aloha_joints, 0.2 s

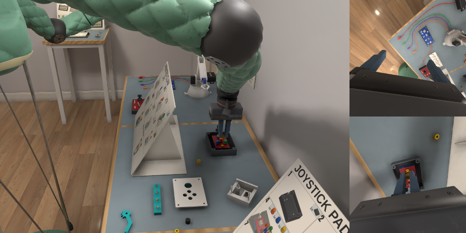R joints 62 68 -97 100 -108 59 -11, 645 -497 884, 0 1 -100, -76 66 1, 11. L joints 45 18 -24 82 33 -115 22, 906 236 1118, 2 1 -100, 0 -100 -1, 110. Torso joints 934. Base. Camera -166 -1056 1503, 61 62 -49, 71 -70 0
[0.778, 0.317, -0.424, 1.432, 0.568, -2.015, 0.387, 1.00, 1.074, 1.178, -1.699, 1.739, -1.894, 1.029, -0.193, 0.10, 0.934, 0.000, 0.000, 0.000]

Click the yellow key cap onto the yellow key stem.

[0.777, 0.317, -0.424, 1.436, 0.568, -2.016, 0.388, 1.00, 1.054, 1.150, -1.696, 1.702, -1.899, 1.015, -0.212, 0.00, 0.935, 0.000, 0.000, 0.001]
